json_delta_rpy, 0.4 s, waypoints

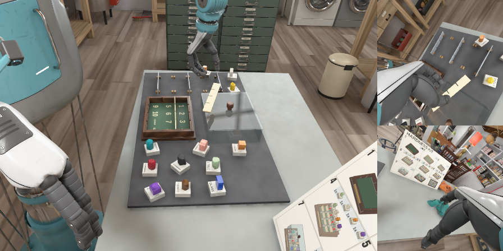R 484 -190 295, 0 0 -100, 100 0 0, 96, tips 15 -12 123, 21 106 124, 4 106 125. L 347 482 154, 48 14 -87, 84 23 50, 30, tips 15 -23 125, 21 -68 126, 4 -69 125. Base. Camera 721 -289 584, -40 68 -62, 85 52 2

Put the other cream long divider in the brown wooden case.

{"right": {"position": {"x": 0.2, "y": 0.0, "z": -0.1}, "rotation": {"roll": -0.1, "pitch": 0.0, "yaw": 0.0}}, "left": {"position": {"x": -23.6, "y": 23.7, "z": -0.5}, "rotation": {"roll": 7.6, "pitch": -26.5, "yaw": -1.6}, "grip": 0.27, "thumb": {"thumb_x": -0.8, "thumb_y": -2.9, "thumb_z": -0.3}, "index": {"index_x": 0.0, "index_y": 1.7, "index_z": 0.0}, "middle": {"middle_x": 0.0, "middle_y": 1.5, "middle_z": 0.0}}, "base": {"forward": 0.1, "left": -0.1, "turn_left": 0.0}}
